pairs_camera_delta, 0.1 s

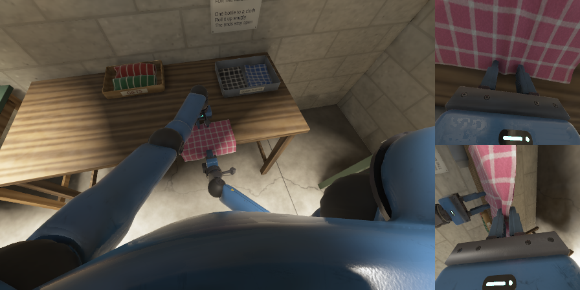R -40 44 857, -17 -56 81, 9 81 58, 13. L -78 -110 922, 0 48 88, -98 17 -10, 39. Base. Camera 770, 0 -48 -88

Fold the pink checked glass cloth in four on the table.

R: position x=+0 y=+0 z=+1 grip=-4 | L: position x=-1 y=+2 z=+2 rotation rx=+0.0 ry=-0.1 rz=+0.0 grip=-5 | base forward=+0 left=+0 turn_left=+0.0
